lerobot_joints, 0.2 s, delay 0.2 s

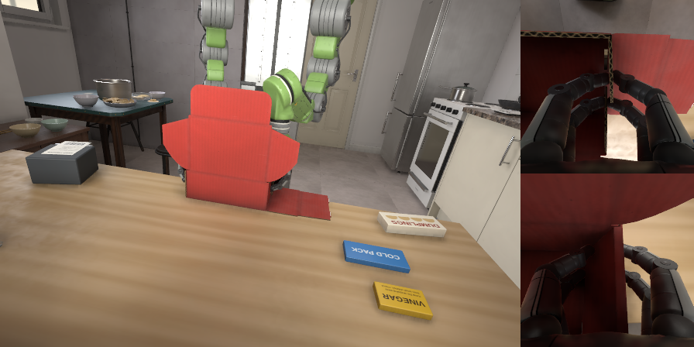R joints -24 -36 51 83 138 70 -85, 518 -93 786, 70 -5 -72, 3 -99 10, 27, tips 19 -23 147, 18 21 146, -18 18 147, -18 -40 147. L joints -13 -10 45 75 124 143 48, 469 108 789, 0 0 -100, -2 100 0, 0, tips 19 11 148, 18 -3 141, -18 -8 142, -18 6 141. Torso joints 661. Base. Camera 1121 180 1103, -91 -15 -40, -20 98 9
{"right_j1.pos": -24.0, "right_j2.pos": -35.9, "right_j3.pos": 51.2, "right_j4.pos": 82.9, "right_j5.pos": 138.1, "right_j6.pos": 70.1, "right_j7.pos": -84.6, "right_grip.pos": 22, "right_thumb_x.pos": 18.7, "right_thumb_y.pos": -22.7, "right_thumb_z.pos": 146.8, "right_index_x.pos": 18.4, "right_index_y.pos": 20.7, "right_index_z.pos": 146.5, "right_middle_x.pos": -18.4, "right_middle_y.pos": 18.5, "right_middle_z.pos": 146.7, "right_ring_x.pos": -18.4, "right_ring_y.pos": -39.9, "right_ring_z.pos": 146.8, "left_j1.pos": -13.0, "left_j2.pos": -9.6, "left_j3.pos": 45.2, "left_j4.pos": 75.2, "left_j5.pos": 123.6, "left_j6.pos": 143.2, "left_j7.pos": 48.0, "left_grip.pos": 0, "left_thumb_x.pos": 19.5, "left_thumb_y.pos": 10.6, "left_thumb_z.pos": 147.6, "left_index_x.pos": 18.4, "left_index_y.pos": -3.4, "left_index_z.pos": 140.6, "left_middle_x.pos": -18.4, "left_middle_y.pos": -8.0, "left_middle_z.pos": 142.0, "left_ring_x.pos": -18.4, "left_ring_y.pos": 6.0, "left_ring_z.pos": 141.4, "t1.pos": 661.2, "forward.pos": 0.0, "left.pos": 0.0, "turn_left.pos": 0.0}

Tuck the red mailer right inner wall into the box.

{"right_j1.pos": -23.5, "right_j2.pos": -36.1, "right_j3.pos": 51.2, "right_j4.pos": 82.9, "right_j5.pos": 138.1, "right_j6.pos": 69.9, "right_j7.pos": -85.2, "right_grip.pos": 15, "right_thumb_x.pos": 18.4, "right_thumb_y.pos": -16.6, "right_thumb_z.pos": 144.8, "right_index_x.pos": 18.4, "right_index_y.pos": 10.9, "right_index_z.pos": 143.5, "right_middle_x.pos": -18.4, "right_middle_y.pos": 7.7, "right_middle_z.pos": 143.4, "right_ring_x.pos": -18.4, "right_ring_y.pos": -30.2, "right_ring_z.pos": 145.2, "left_j1.pos": -13.0, "left_j2.pos": -9.4, "left_j3.pos": 45.0, "left_j4.pos": 75.1, "left_j5.pos": 123.8, "left_j6.pos": 143.0, "left_j7.pos": 48.0, "left_grip.pos": 0, "left_thumb_x.pos": 19.5, "left_thumb_y.pos": -0.2, "left_thumb_z.pos": 143.0, "left_index_x.pos": 18.4, "left_index_y.pos": 6.3, "left_index_z.pos": 136.4, "left_middle_x.pos": -18.4, "left_middle_y.pos": 3.2, "left_middle_z.pos": 137.1, "left_ring_x.pos": -18.4, "left_ring_y.pos": -4.9, "left_ring_z.pos": 136.4, "t1.pos": 661.0, "forward.pos": 0.1, "left.pos": 0.0, "turn_left.pos": 0.0}
